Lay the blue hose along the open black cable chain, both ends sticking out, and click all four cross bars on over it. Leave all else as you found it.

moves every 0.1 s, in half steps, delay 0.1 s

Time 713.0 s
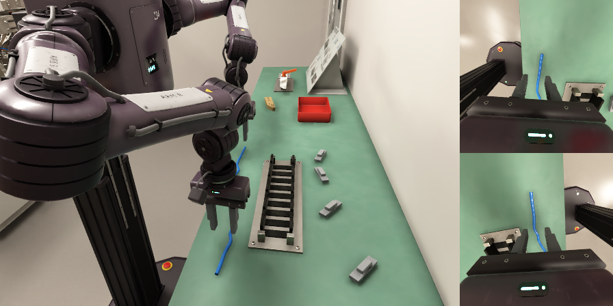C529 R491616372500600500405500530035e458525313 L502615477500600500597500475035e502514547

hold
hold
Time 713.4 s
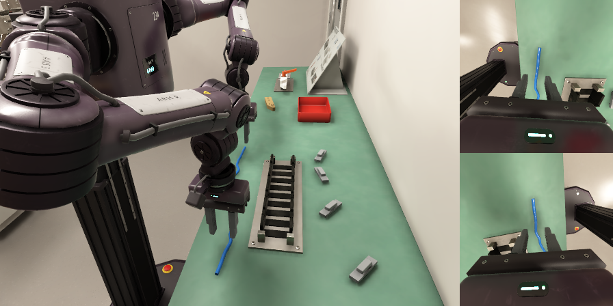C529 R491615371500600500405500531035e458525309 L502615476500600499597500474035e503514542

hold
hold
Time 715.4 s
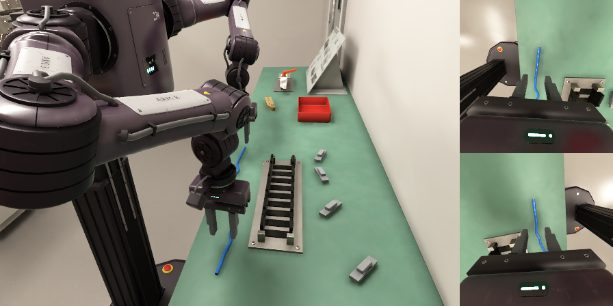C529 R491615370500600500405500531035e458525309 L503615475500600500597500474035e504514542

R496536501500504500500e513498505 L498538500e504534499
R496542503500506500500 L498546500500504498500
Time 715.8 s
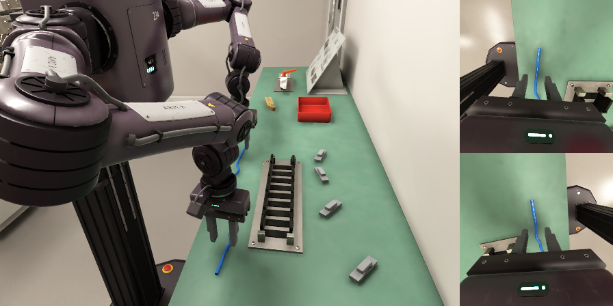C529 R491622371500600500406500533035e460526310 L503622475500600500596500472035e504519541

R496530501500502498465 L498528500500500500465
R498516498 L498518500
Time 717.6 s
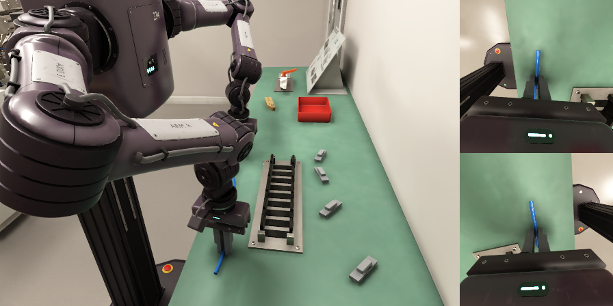C529 R491627371500600500406500535007e460528310 L503627475500600500596500472007e505522540

R520436496e506470501 L529430494
R535432493e517452505 L549432490
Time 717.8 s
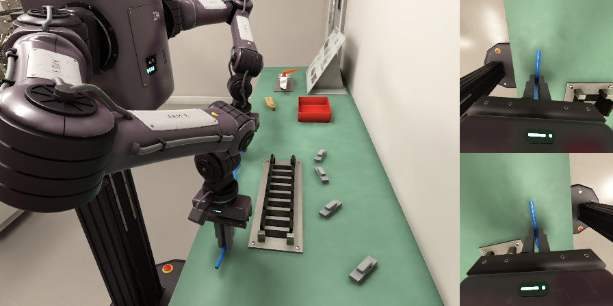C529 R492622370500600500406500535007e460526310 L505621475500600499596500471007e505519541

R553438489e526444507 L571444486500502500500
R571460486500502500500e532456516 L586466482
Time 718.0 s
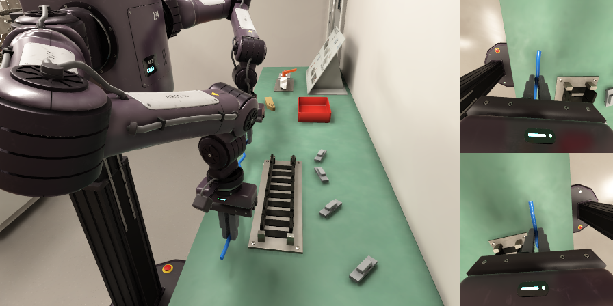C529 R496615369500600500406500535007e461521310 L510614474500600499596500471007e505515541

R578488484e537478519 L592490481500502500500e531482461
R573524485500502500500e539502523 L588518482e536498454
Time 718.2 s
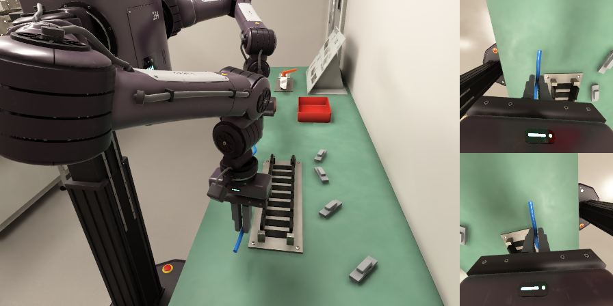C529 R504610368500600500406500535007e464516312 L520610472500600499595500470007e507513539

R559550488 L576542484500504500500e534514456
R533562491 L549560488e527528464
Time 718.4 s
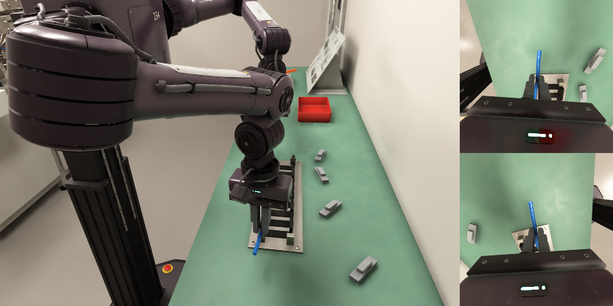C529 R512612366500600500407500536007e468516314 L530611470499600500595501470007e510512534

R511560496 L523566493e521530471
R500548500e507534507 L506554499
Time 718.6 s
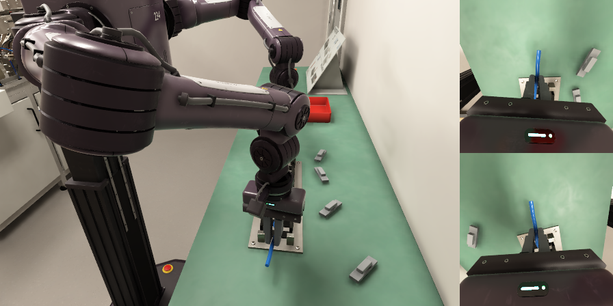C529 R517619365499600500407500536007e472519316 L537618468499600500595501468007e514515530

R496530501e505522505 L498536500
R496514501e505512505 L496516501500500498500
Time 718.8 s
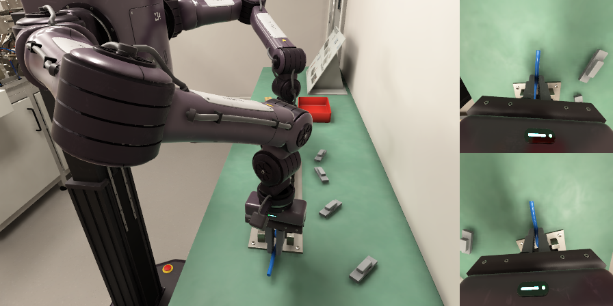C529 R517625365500600500407500536007e472522317 L538624468499600500595501468007e515517528

Re502504502 L498504500
hold
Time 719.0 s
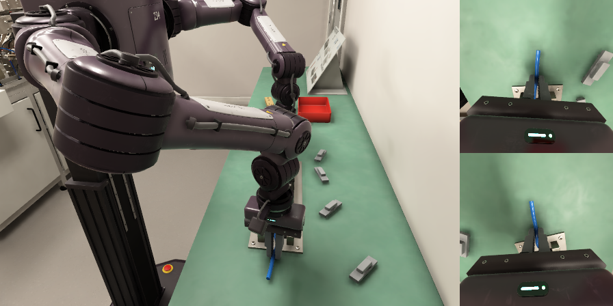C529 R517627365500600500407500536007e472523317 L537627468500600500595500468007e515518527

hold
R498500500500500500528 L498500500500500500528
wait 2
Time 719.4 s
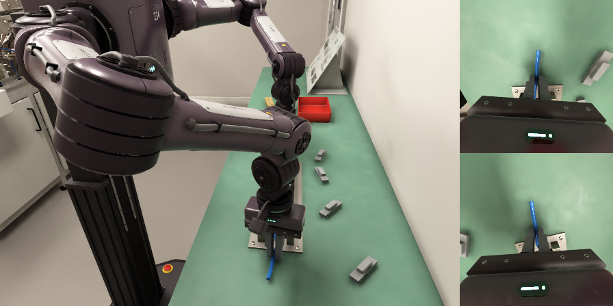C529 R517627365500600500407500536007e472523317 L538627468500600500595500468007e515518527

hold
hold
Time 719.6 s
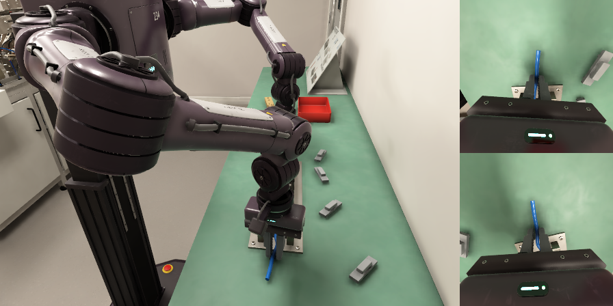C529 R517627365500600500407500536018e472523317 L538627468500600500595500468011e515518527

hold
hold
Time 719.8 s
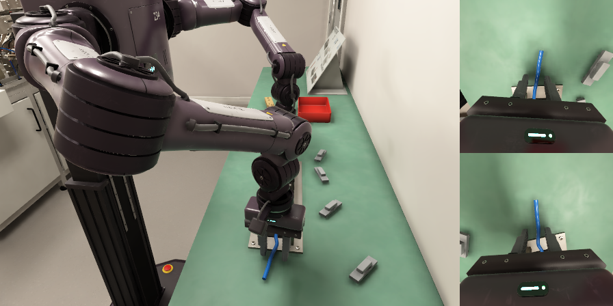C529 R517627365500600500407500536035e472523317 L538627468500600500595500468035e515518527

hold
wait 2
R500478500 L498478500
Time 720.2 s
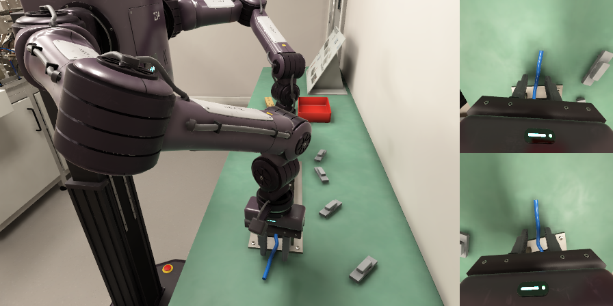C529 R517627365500600500407500536035e472523317 L538627468500600500595500468035e515518527

R508458498500502500500 L500456498
R531448494500508500500 L506434491500498500500
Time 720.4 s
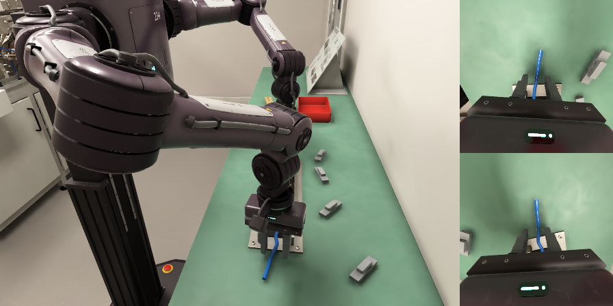C529 R518624365500600500407500536035e472523317 L538624468500600500595500468035e515518528

R556450486500518500500 L514424479500492500500
R582466479500528500500 L536440454500484500500
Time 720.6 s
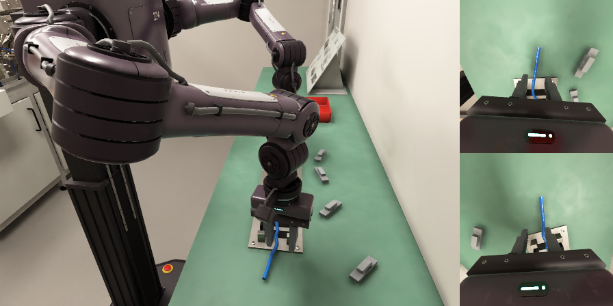C529 R522618364500600500408500540035e472521317 L539616467500600500595500469035e514515528

R597484474500534500500e547492539 L555470430500476500500
R603494473500538500500 L565496417502472500500
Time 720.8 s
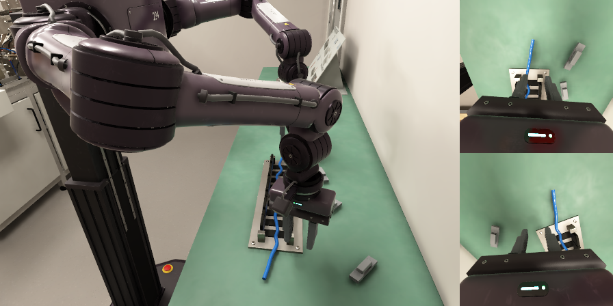C529 R532615361500600500414500551035e476519319 L544611461500600499597500476035e516512525

R603496473500538500500 L562510416500472500500
R589502478500534500500 L554518426500474500500e528516409
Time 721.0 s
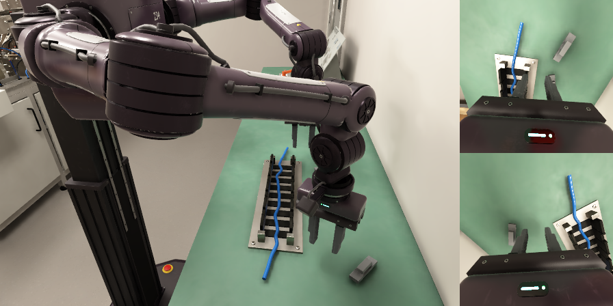C529 R544615358500600500422500563035e482519324 L551611451500600500599500487035e521513516

R574502481500530498500 L543522440500478500500e522518418
R549508488500522498500 L529524461500484498500e512522440
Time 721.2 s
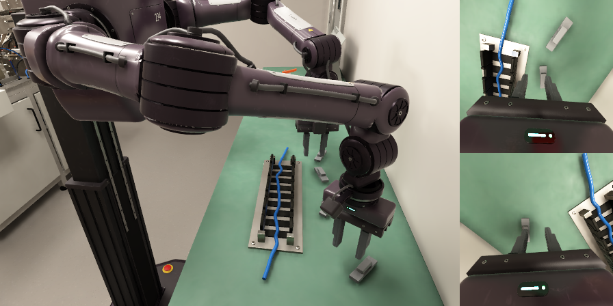C529 R554616356499600500431499572035e487520330 L557614443499600500600501497035e524515505

R529512492500514498500 L514524481500490498500
R510512498498508498500 L503516495500494498500
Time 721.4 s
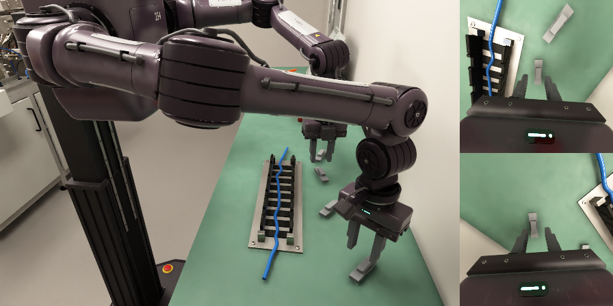C529 R559617355499600501436499577035e491521335 L560616439500600500600500502035e525517499

hold
hold
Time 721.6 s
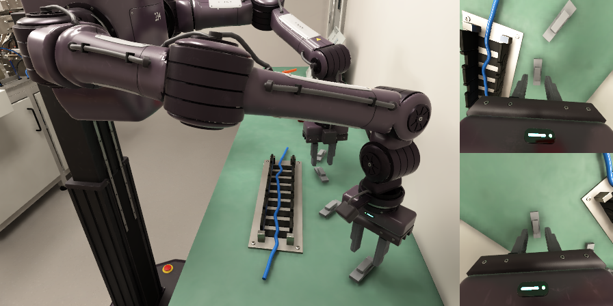C529 R560618354500600500438500579035e492523337 L561618439500600500600500504035e526518497

hold
R500512498500498500500 L502512500500494500500
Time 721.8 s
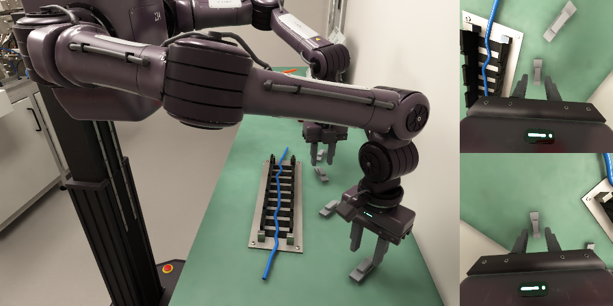C529 R560618354500600500438500579035e492523337 L561618439500600500600500504035e526518498

R502526498500496500500 L504528499500488500500
R500532500 L502534502
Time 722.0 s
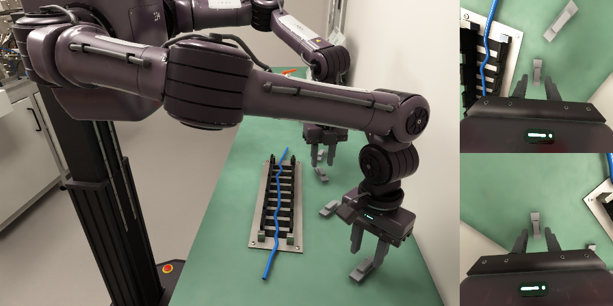C529 R560620354500600500437500578035e492523338 L561620439500600500600500507035e526519497

R498528500500498500465 L500528502500498500465
R496516501 L496516503
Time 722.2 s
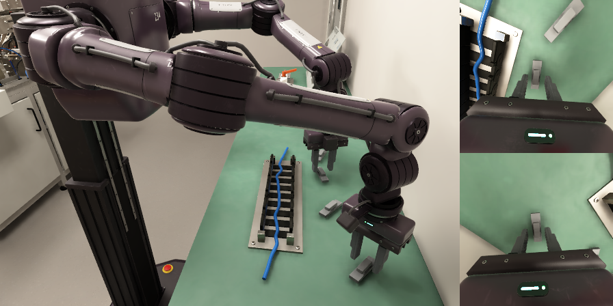C529 R561624354500600500437500577035e493525339 L562624439500600500600500510035e526522496

R494506501 L496504501
hold
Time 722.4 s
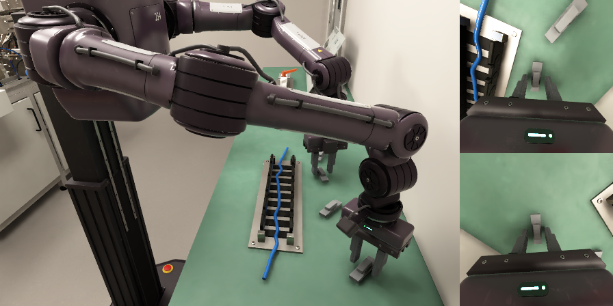C529 R561625354500600500436500577027e493527340 L562625439500600500600500509028e526523495

hold
L498500500
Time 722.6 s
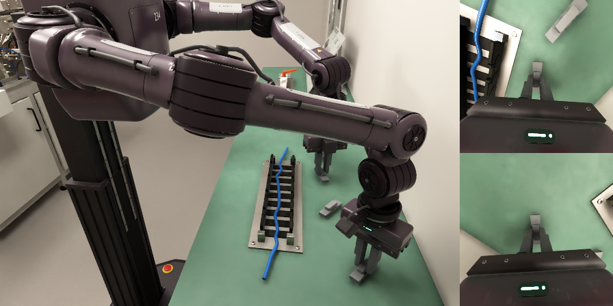C529 R560625354500600500436500577013e493527340 L561625439500600500600500509013e526523495

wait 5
R496496503
hold
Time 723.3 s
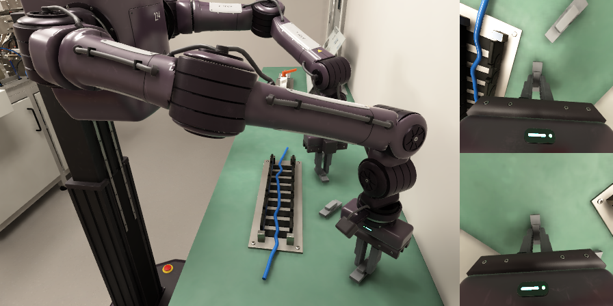C529 R560625354500600500436500577013e493527340 L561625439500600500600500509013e526523495

hold
R496498501
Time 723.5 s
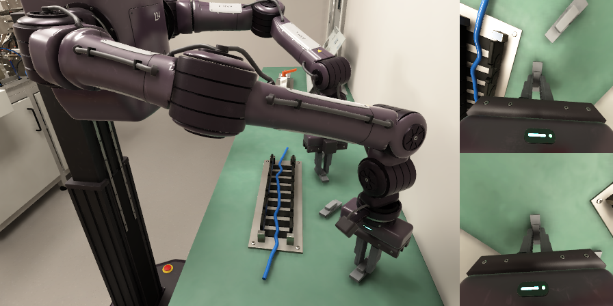C529 R560625354500600500436500577013e493527340 L561625439500600500600500509013e526523495

hold
R496496501 L498498502
R496482501500498500500 L496484503
R495464505500492500500 L496468503500506500500
